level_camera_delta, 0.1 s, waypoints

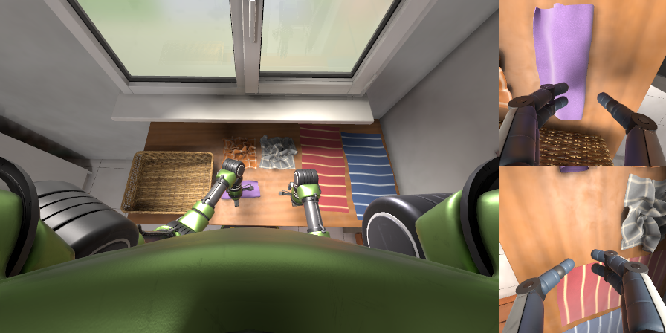R 210 905 211, 0 95 30, 0 -30 95, 24, tips 0 -21 146, 12 20 147, -12 20 147. L -67 958 212, -1 100 3, 5 3 -100, 42, tips 0 30 146, 12 -29 146, -12 -29 147. Base. Head 0 69. Camera 1027, 0 93 36, 100 0 0

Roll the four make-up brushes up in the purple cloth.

R500500500500500500501t500499500i500500500m500500500 L500508527500500500502t500501500i500499500m500499500 B500500500 E497499
